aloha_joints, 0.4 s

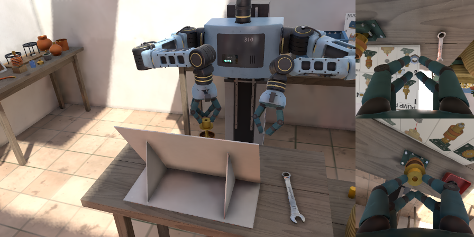R joints 90 27 -80 96 -89 100 -44, 462 -62 981, 0 0 -100, 41 -91 0, 25, tips 19 -20 131, 19 21 131, -19 6 126, -19 -6 126. L joints 75 59 -76 133 -125 79 160, 471 146 957, 56 -13 -82, 11 99 -8, 14, tips 19 15 131, 19 -15 131, -19 -12 130, -19 11 130. Torso joints 658. Base. Camera 1336 197 1503, -80 -34 -50, -34 94 -9
[1.305, 1.029, -1.325, 2.330, -2.189, 1.371, 2.790, 0.12, 0.019, 0.015, 0.131, 0.019, -0.015, 0.131, -0.019, -0.012, 0.130, -0.019, 0.011, 0.130, 1.568, 0.466, -1.395, 1.683, -1.559, 1.740, -0.775, 0.22, 0.019, -0.020, 0.131, 0.019, 0.021, 0.131, -0.019, 0.006, 0.126, -0.019, -0.006, 0.126, 0.658, 0.000, 0.000, 0.000]

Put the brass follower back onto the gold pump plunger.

[1.305, 1.029, -1.325, 2.330, -2.189, 1.371, 2.791, 0.00, 0.019, 0.012, 0.130, 0.018, -0.010, 0.130, -0.019, -0.011, 0.130, -0.019, 0.010, 0.130, 1.549, 0.471, -1.408, 1.692, -1.578, 1.720, -0.774, 0.09, 0.019, -0.005, 0.126, 0.019, -0.003, 0.121, -0.019, -0.001, 0.123, -0.019, 0.001, 0.123, 0.658, 0.000, 0.000, 0.000]
